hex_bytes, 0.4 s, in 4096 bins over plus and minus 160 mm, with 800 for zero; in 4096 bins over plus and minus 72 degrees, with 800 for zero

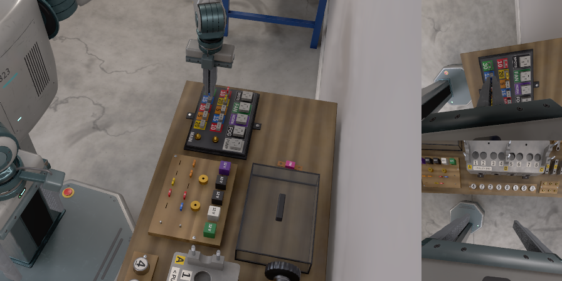R -301 768 416, 0 100 0, -32 0 -95, 128. L 0 1041 1052, -1 100 0, 98 1 -21, 4. Camera 1085, 0 77 64, 100 0 0

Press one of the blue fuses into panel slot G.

8067FF80480080080000080A7FA816800800800FFF
